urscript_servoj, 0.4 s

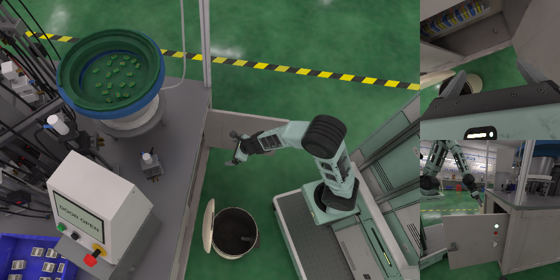R joints 38 22 -12 133 115 11 54, 548 -450 477, 40 -29 -87, -57 -82 2, 110. Torso joints 371. Camera 763 24 1735, -10 -41 -91, -96 27 -2
servoj([0.6583, 0.3924, -0.2031, 2.3221, 2.0010, 0.1910, 0.9510])
rq_move(0)
set_torso([0.371])

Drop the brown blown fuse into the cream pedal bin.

servoj([0.6696, 0.3832, -0.1903, 2.3192, 1.9559, 0.1813, 0.9935])
set_torso([0.327])
